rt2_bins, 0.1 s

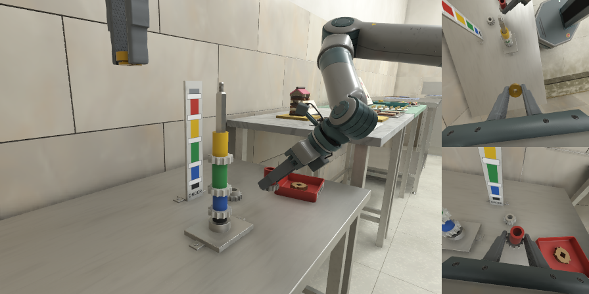R 603 -51 70, 69 -13 -71, -19 -98 0, 48. L 680 324 354, 0 0 -100, -97 23 0, 33. Base. Camera 385 588 318, 49 -84 -23, -86 -50 1

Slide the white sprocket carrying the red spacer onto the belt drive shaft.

0 129 132 143 128 128 128 180 128 128 128 128 128 128 253 128 128 128
